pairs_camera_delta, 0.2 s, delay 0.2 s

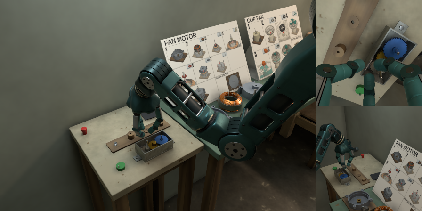R -43 78 812, 1 82 58, 56 47 -68, 18, tips 0 -17 152, 15 9 152, -15 9 153. Base. Camera 606, -1 -82 -57

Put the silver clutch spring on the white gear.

position x=-86 y=+19 z=+18 rotation rx=+0.0 ry=-0.4 rz=-0.2 thumb thumb_x=+0 thumb_y=+1 thumb_z=+0 index index_x=+0 index_y=+0 index_z=+0 middle middle_x=+0 middle_y=+0 middle_z=+0 | base forward=+0 left=+0 turn_left=+0.0
